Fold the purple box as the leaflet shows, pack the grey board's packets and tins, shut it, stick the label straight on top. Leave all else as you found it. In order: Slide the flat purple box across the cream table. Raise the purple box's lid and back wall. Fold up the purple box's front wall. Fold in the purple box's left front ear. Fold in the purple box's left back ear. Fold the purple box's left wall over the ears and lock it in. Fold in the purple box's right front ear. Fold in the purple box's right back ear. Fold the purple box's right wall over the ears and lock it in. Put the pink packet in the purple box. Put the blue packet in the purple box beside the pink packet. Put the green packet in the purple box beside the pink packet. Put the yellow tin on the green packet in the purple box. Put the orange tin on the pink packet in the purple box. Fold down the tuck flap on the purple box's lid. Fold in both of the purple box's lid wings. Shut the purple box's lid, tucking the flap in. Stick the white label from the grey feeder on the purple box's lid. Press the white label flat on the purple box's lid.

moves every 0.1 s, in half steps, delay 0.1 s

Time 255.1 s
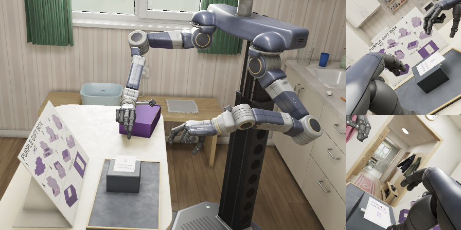C525 R470687596501567426501426433078t515501625i524593626m506593625r490540566l478539560e469631715 L523676557458591502591542495078t515500624i524407625m506407625r490460566l479461559e637665578

hold
R500512500494500500500m500497500
R500526497490500499500t500509499i500491499m500489500
R500530497489500500500t500510499i500490499m500488500
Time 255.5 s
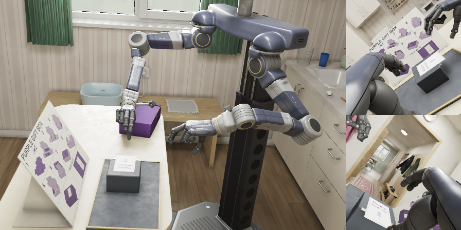C525 R470688596501565424501424435076t515501625i524593626m506592625r490540566l478539560e470632715 L523676557458591502591542495078t515500624i524407625m506407625r490460566l479461559e637665578

R500530497489500500500t500510500i500490500m500488500
R501530499489500500500t500511500i500487500m500488500
R501530499490500499500t500511500i500488500m500495500
R500528497490500499500t500509500i500495500m500495500
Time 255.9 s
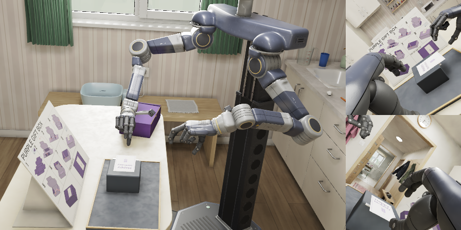C525 R470695595502559419501419441045t515516624i524576625m506575625r490540566l478539560e472640712 L523676557458591502591542495078t515500624i524407625m506407625r490460566l479461559e637665578

R500528494490502501500t500502500i500497500m500497500e508524480
R500528494490502501500t500499500i500499500m500499500
R500528492492500500500t500503499i500496499m500498499l501500499
R501526487493500499500t500502500i500499500m500499500l501500500
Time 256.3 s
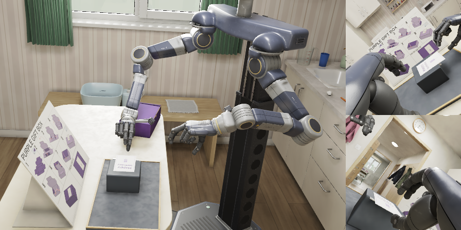C525 R470701593501553415501415447037t515520624i524572625m506572625r490540566l478539560e474647708 L523676557458591502591542495078t515500624i524407625m506407625r490460566l479461559e637665578

R501522484494500500500t500505500i500498500m500497500
R501518482t500510498i499495499m500495499r500501498l500500498
R501514479t499499500i500501500m500501500r500501500l500501500
R501510479r500500501l500500501
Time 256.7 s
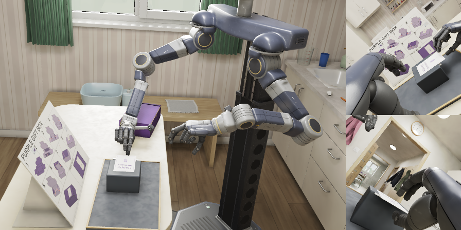C525 R470705589502550413501413450025t515528623i523567624m506568624r490540565l479539559e477653702 L523676557458591502591542495078t515500624i524407625m506407625r490460566l479461559e637665578

R500506480m500503501l500500501
R500504480
R501502482
R501502490
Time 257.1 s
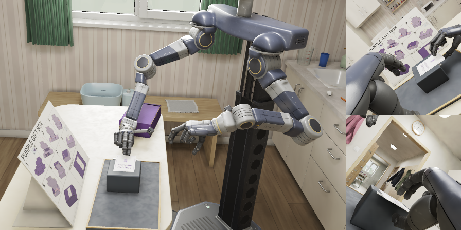C525 R470706584502550413501413450034t514522624i524571625m506572625r490540566l478539560e479654697 L523676557458591502591542495078t515500624i524407625m506407625r490460566l479461559e637665578

hold
hold
Rt501504500i500497500m500496500
Rt501505500i500496500m500495500
Ri500496500m500495500
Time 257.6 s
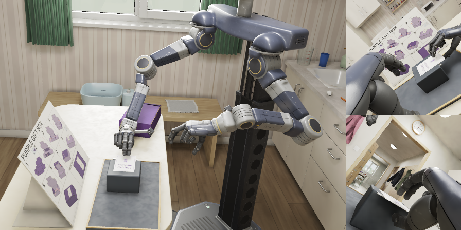C525 R470706583501550413501413450033t515523624i524571625m506571625r490540566l478539560e480654695 L523676557458591502591542495078t515500624i524407625m506407625r490460566l479461559e637665578

Rt500504500i500496500m500495500
Rt500503500i500496500m500495500
Rt500503500i500496500m500495500
Rt500503500i500496500m500495500
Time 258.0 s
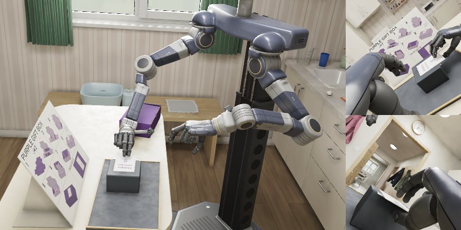C525 R470706583501550413501413450020t515529624i524564625m506563625r490540566l478539560e480654695 L523676557458591502591542495078t515500624i524407625m506407625r490460566l479461559e637665578

Rt500503500i500496500m500495500
Rt500504500i500496500m500495500
Rt500504500i500495500m500494500
Rt500504500i500495500m500494500
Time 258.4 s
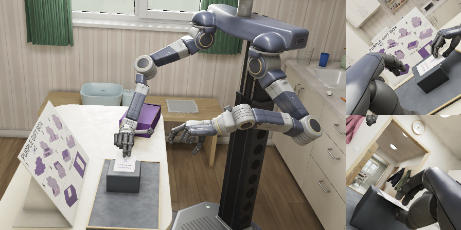C525 R470706583501550413501413450010t515533624i524559625m506557626r490540566l478539560e480654695 L523676557458591502591542495078t515500624i524407625m506407625r490460566l479461559e637665578

Rt500504500i500495500m500495500
Rt500504500i500495500
Rt500505500i500495500m500499499
R500502500t500502500i500497500m500497499
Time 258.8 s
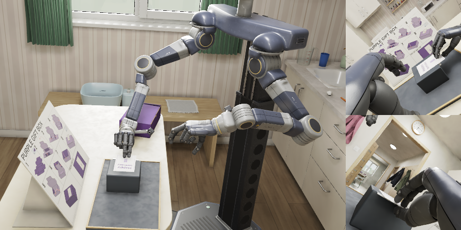C525 R470706583501550413501413450002t515536625i524553626m506553627r490540566l478539560e480654695 L523676557458591502591542495078t515500624i524407625m506407625r490460566l479461559e637665578

Rt500507498i499498499m500494497r500500499l501500499
Rt501513495i498495497m499491496r500500497l501500497
Rt501517493i498493496m499489494
Rr500500497l501500497
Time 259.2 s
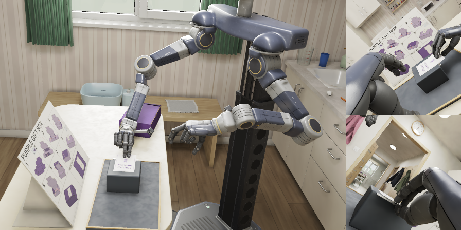C525 R470705583501550413501413450000t516538624i524552625m507553626r490540565l479539558e480654695 L523676557458591502591542495078t515500624i524407625m506407625r490460566l479461559e637665578

Rt501514495r500500497
Rt501513495l501500498
Rr500500497l500500498
Rl500500498
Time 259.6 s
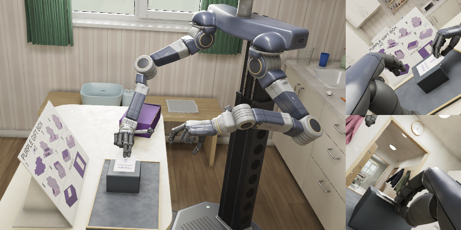C525 R470705583501549413501413451000t516540623i524552624m508552626r490540561l479539555e480654695 L523676557458591502591542495078t515500624i524407625m506407625r490460566l479461559e637665578

R501504501r500501497l500500498
R501492501
R501480499m498489494r500501498l500501498
R500472497e484474507
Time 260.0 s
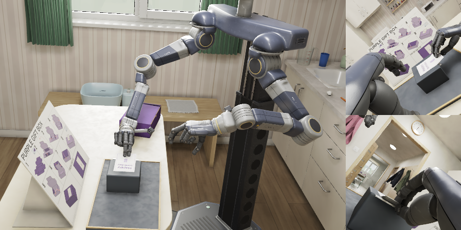C525 R470704582501550413501413450000t516540623i524551624m508551625r490540558l479539553e479654696 L523676557458591503591542495078t515500624i524407625m506407625r490460566l479461559e637665578

R500470500e484472507
R500468500t501513495r500501499l500501499e486474508
R501468499e487478510
R500470497e487478510
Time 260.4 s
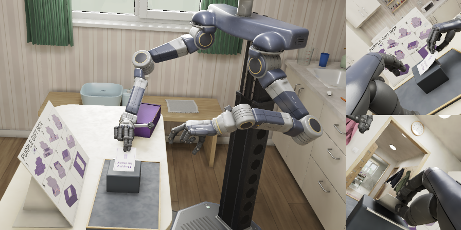C525 R470697582501550413501413450000t516540623i524551624m508550625r490541556l478541551e477649697 L523676557458591502590542495078t515500624i524407625m506407625r490460566l479461559e637665578

R501470499r499502499l500501500e487478510
R500460503494500500500e489480514
R501450507489500500500e490482518
R500446508486500500500e490482518
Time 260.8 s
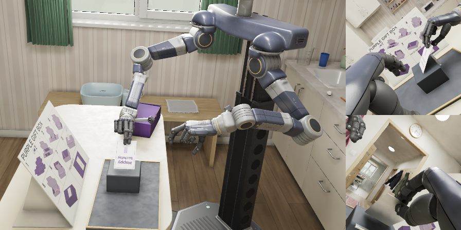C525 R470688581501548412501412452000t516540623i524551624m508550625r490543556l478542551e475646700 L523676557458591503591542495078t515500624i524407625m506407625r490460566l479461559e637665578

R499446510487500499500
R501448510487500499500
R500450508489500500500
R500470506492500500500
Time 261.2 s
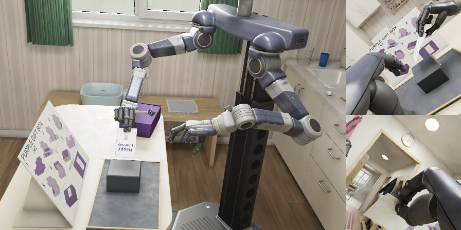C525 R470677582501540408500408460000t516540623i524551624m508550625r490543556l478542551e473643704 L523676557458591502591542495078t515500624i524407625m506407625r490460566l479461559e637665578

hold
hold
hold
R503502503
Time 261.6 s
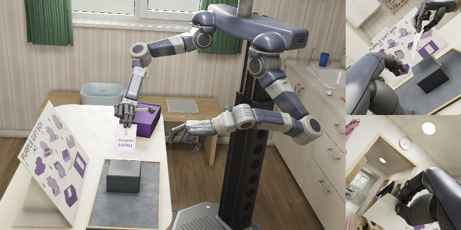C525 R470673583501537407500407463000t516540623i524551624m508550625r490543556l478542551e473643706 L523676557458591502591542495078t515500624i524407625m506407625r490460566l479461559e637665578

B499500495
B498501486
B497502475
B496502465
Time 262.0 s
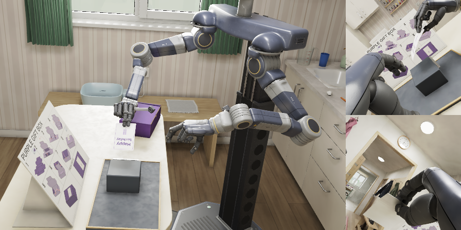C525 R468673586499537407499407463000t516540623i524551624m508550625r490543556l478542551e474643708 L520676559458591504590542492078t515500624i524407625m506407625r490460566l479461559e635665577

Rt502513495i499495498m497490494 B495503456
B495504448
B494504441
Rm498491495 B493504435
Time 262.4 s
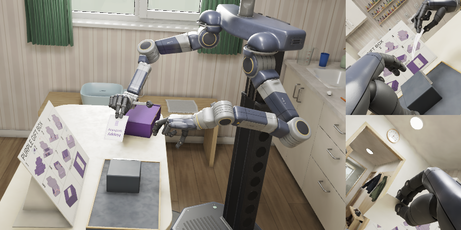C525 R459673605485537408494407464000t516540623i524552624m507550625r490543556l478542551e481643723 L506676570459591510588542479078t515500624i524407625m506407625r490460566l479461559e624665572

B492505429
B491505425
Rm500492496 B491505423
B492506423
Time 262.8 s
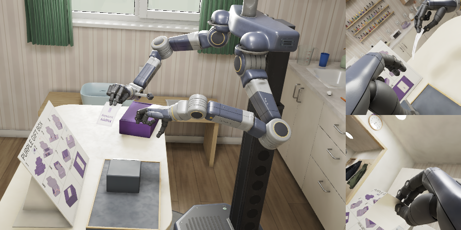C525 R450673635465537414486407466000t516540623i524552624m505550625r490543556l478542551e498643744 L488676591462591519581542460078t515500624i524407625m506407625r490460566l479461559e605665566

B492506423
B492505424
B492505427
B493505432
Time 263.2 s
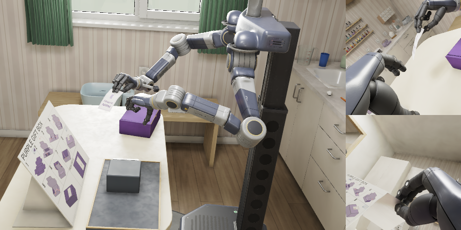C525 R449673670446536424478407471000t516540623i524552624m507550625r490543556l478542551e520643763 L476675617467591527570542442078t515500624i524407625m506407625r490460566l479461559e582665565

B493504439
B494504445
B495504452
R490506496501500499500 B496503461
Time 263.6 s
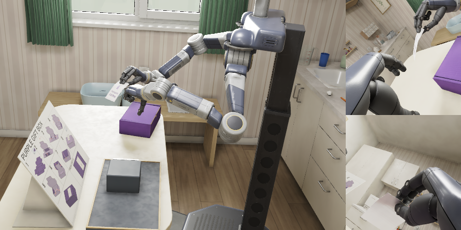C525 R454673694433537436473407475000t517540623i524552624m507550625r490543556l478542551e540643772 L470675638473591532558542430078t515500624i524407625m506407625r490460566l479461559e563665568

R496504501t500513495 B497501471
B497500480
B498500490
hold
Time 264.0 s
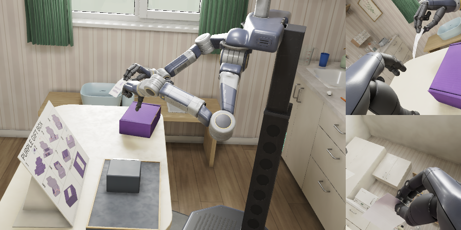C525 R457673705428537441471407477000t516540623i524552624m507550625r490543556l478542551e551643777 L469675648476591534552542426078t515500624i524407625m506407625r490460566l479461559e554665571

hold
hold
hold
hold
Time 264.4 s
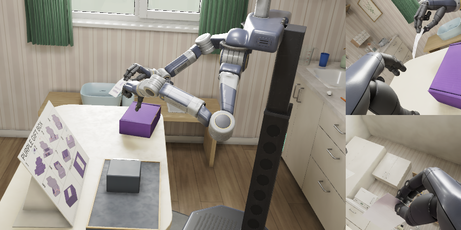C525 R457673705428537442471407477000t516540623i524552624m507550625r490543556l478542551e552643776 L469676648476591535552542426078t515500624i524407625m506407625r490460566l479461559e554665571

hold
hold
hold
R514510492500514503500 L493512516492504494500t500497500i500501500m500502500
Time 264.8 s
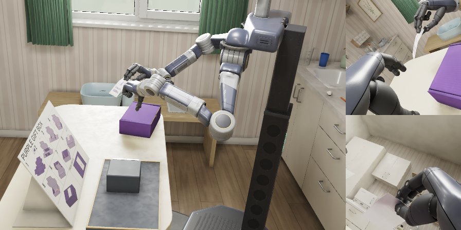C525 R457673705428537442471407477000t516540623i524552624m507550625r490543556l478542551e552643777 L469675648476591534552542426078t515500624i524407625m506407625r490460566l479461559e554665571

R534512486499530504500 L492520534483508492500t500494500i500505500m500505500
R541510484497534506500 L492524540479508490500t500494500m500505500
R538510484499534507500e585584500 L492524540480508489500t500494500i500505500m500505500
R537510483500534506500 L489524540480508489500t500494500i500505500m500505500
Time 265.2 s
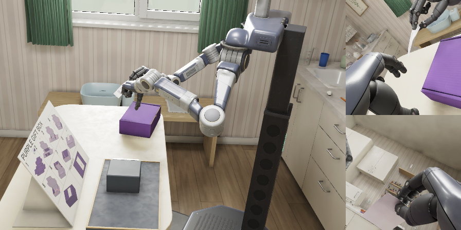C525 R465675703416534457470406484000t516540623i524552624m507550625r490543556l478542551e563656778 L469679655483596524550529419068t515494624i524412625m506412625r490460566l479461559e544660571

R535512482500534506500 L487524538480508489500t500495500i500505500m500505500
R535512482500534506500 L490524538482508490500t500495500i500505500m500505500
R535512482500534506500 L492524540482508490500t500496500i500505500m500505500e434462521
R535512482500534506500 L492524540480508489500t500496500i500505500m500505500
